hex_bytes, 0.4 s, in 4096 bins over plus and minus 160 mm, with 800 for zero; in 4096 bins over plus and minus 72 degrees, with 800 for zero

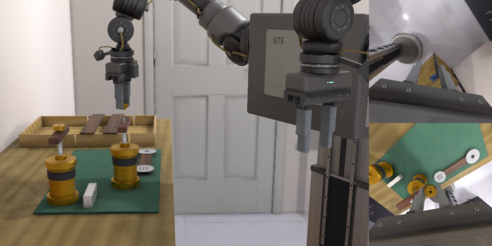R -175 259 1355, 0 100 1, 34 -1 94, 29. L 223 219 794, 0 100 0, -85 0 -53, 43. Base. Camera 483, 0 23 97, 100 0 0

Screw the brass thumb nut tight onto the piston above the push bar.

67F5147C37FA7FB5E9C928008008008008008009AE800800800
